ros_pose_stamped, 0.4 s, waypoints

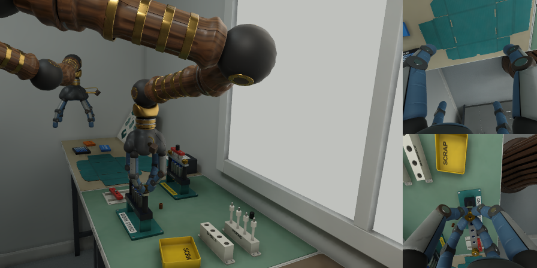R 500 -242 162, 0 0 -100, -7 100 0, 19, tips 0 -19 179, 19 0 179, 1 20 179, -20 0 178. L 823 446 240, 0 0 -100, 0 -100 0, 195, tips 0 110 179, 110 0 179, 0 -110 179, -110 0 179. Camera -232 -817 520, 87 46 -20, 47 -88 4
right_pose: {position: {x: 0.5004, y: -0.2417, z: 0.1620}, orientation: {x: -0.037, y: 0.999, z: 0.000, w: 0.000}}
right_gripper: {position: 0.0195}
right_thumb: {thumb_x: 0.0000, thumb_y: -0.0189, thumb_z: 0.1791}
right_index: {index_x: 0.0189, index_y: -0.0002, index_z: 0.1788}
right_middle: {middle_x: 0.0007, middle_y: 0.0202, middle_z: 0.1789}
right_ring: {ring_x: -0.0203, ring_y: 0.0004, ring_z: 0.1785}
left_pose: {position: {x: 0.8230, y: 0.4462, z: 0.2398}, orientation: {x: -1.000, y: 0.000, z: 0.001, w: 0.001}}
left_gripper: {position: 0.1954}
left_thumb: {thumb_x: 0.0000, thumb_y: 0.1097, thumb_z: 0.1789}
left_index: {index_x: 0.1098, index_y: 0.0000, index_z: 0.1788}
left_middle: {middle_x: 0.0000, middle_y: -0.1098, middle_z: 0.1788}
left_ring: {ring_x: -0.1098, ring_y: 0.0000, ring_z: 0.1788}

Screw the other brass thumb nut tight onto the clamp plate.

right_pose: {position: {x: 0.5014, y: -0.2415, z: 0.1622}, orientation: {x: 0.368, y: 0.930, z: -0.003, w: 0.000}}
right_gripper: {position: 0.0045}
right_thumb: {thumb_x: 0.0000, thumb_y: -0.0064, thumb_z: 0.1725}
right_index: {index_x: 0.0008, index_y: 0.0000, index_z: 0.1688}
right_middle: {middle_x: 0.0001, middle_y: 0.0023, middle_z: 0.1691}
right_ring: {ring_x: -0.0039, ring_y: -0.0006, ring_z: 0.1697}
left_pose: {position: {x: 0.8234, y: 0.4462, z: 0.2397}, orientation: {x: -1.000, y: 0.000, z: 0.000, w: 0.000}}
